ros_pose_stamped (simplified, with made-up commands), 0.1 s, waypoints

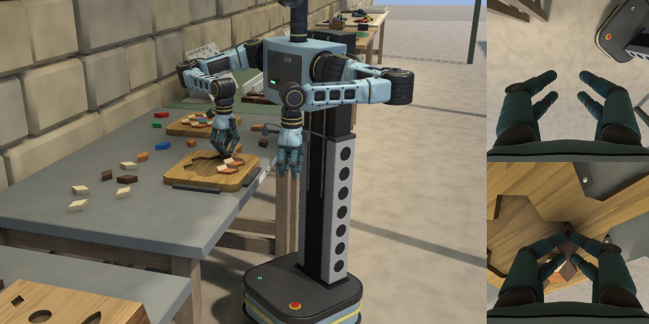R 362 -17 59, -1 0 -100, -98 -17 1, 5, tips 19 -10 130, 19 11 130, -19 11 130, -19 -11 130. L 394 390 115, 0 0 -100, -81 -59 0, 31, tips 18 24 131, 19 -24 131, -19 -24 131, -19 24 131. Base. Camera 1291 1486 672, -52 -78 -35, -83 56 -1
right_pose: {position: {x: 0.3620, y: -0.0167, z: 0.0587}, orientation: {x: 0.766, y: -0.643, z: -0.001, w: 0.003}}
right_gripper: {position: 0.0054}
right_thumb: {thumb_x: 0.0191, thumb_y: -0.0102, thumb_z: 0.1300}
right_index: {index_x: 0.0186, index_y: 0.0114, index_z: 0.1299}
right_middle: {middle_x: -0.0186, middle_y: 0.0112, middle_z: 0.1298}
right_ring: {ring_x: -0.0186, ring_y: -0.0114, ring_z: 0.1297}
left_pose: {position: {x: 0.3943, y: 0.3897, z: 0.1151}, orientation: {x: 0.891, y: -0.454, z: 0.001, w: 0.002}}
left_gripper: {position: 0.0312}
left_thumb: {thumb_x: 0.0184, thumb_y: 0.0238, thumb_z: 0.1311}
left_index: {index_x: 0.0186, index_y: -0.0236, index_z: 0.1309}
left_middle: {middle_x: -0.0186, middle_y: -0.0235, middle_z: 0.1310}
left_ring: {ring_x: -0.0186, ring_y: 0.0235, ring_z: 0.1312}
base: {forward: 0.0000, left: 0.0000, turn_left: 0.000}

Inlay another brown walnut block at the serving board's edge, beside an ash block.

right_pose: {position: {x: 0.3589, y: -0.0182, z: 0.0502}, orientation: {x: 0.765, y: -0.645, z: -0.002, w: 0.002}}
right_gripper: {position: 0.0000}
right_thumb: {thumb_x: 0.0181, thumb_y: -0.0003, thumb_z: 0.1260}
right_index: {index_x: 0.0186, index_y: -0.0036, index_z: 0.1229}
right_middle: {middle_x: -0.0186, middle_y: -0.0029, middle_z: 0.1238}
right_ring: {ring_x: -0.0186, ring_y: 0.0035, ring_z: 0.1227}
left_pose: {position: {x: 0.3944, y: 0.3890, z: 0.1153}, orientation: {x: 0.889, y: -0.457, z: 0.002, w: 0.002}}
left_gripper: {position: 0.0320}
left_thumb: {thumb_x: 0.0181, thumb_y: 0.0234, thumb_z: 0.1314}
left_index: {index_x: 0.0186, index_y: -0.0237, index_z: 0.1309}
left_middle: {middle_x: -0.0186, middle_y: -0.0236, middle_z: 0.1309}
base: {forward: 0.0001, left: 0.0003, turn_left: 0.000}
